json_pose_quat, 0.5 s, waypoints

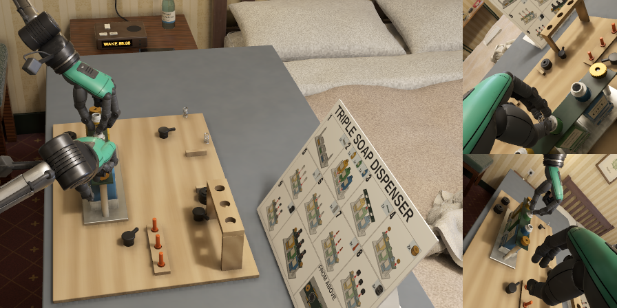R 472 -234 200, 13 26 -96, 16 95 28, 24, tips 15 28 125, 23 66 125, 7 67 125, -10 40 66, -22 39 60. L 497 20 162, 1 -2 -100, -94 33 -1, 5, tips 16 -34 124, 24 -52 125, 6 -57 126, -10 -41 63, -21 -40 57. Base. Camera 483 -1174 902, 20 80 -56, 98 -22 4
{"right": {"position": [0.472, -0.234, 0.200], "rotation": [0.055, 0.089, 0.985, 0.137], "gripper": 0.024, "thumb": [0.015, 0.028, 0.125], "index": [0.023, 0.066, 0.125], "middle": [0.007, 0.067, 0.125], "ring": [-0.010, 0.040, 0.066], "little": [-0.022, 0.039, 0.060]}, "left": {"position": [0.497, 0.020, 0.162], "rotation": [0.004, 0.578, -0.816, 0.010], "gripper": 0.005, "thumb": [0.016, -0.034, 0.124], "index": [0.024, -0.052, 0.125], "middle": [0.006, -0.057, 0.126], "ring": [-0.010, -0.041, 0.063], "little": [-0.021, -0.040, 0.057]}, "base": [0.000, 0.000, 0.000]}

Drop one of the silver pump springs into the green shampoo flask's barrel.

{"right": {"position": [0.473, -0.234, 0.200], "gripper": 0.023, "middle": [0.007, 0.066, 0.125]}, "left": {"position": [0.496, 0.019, 0.160], "gripper": 0.003, "thumb": [0.016, -0.035, 0.124], "middle": [0.006, -0.056, 0.126], "little": [-0.021, -0.039, 0.058]}}
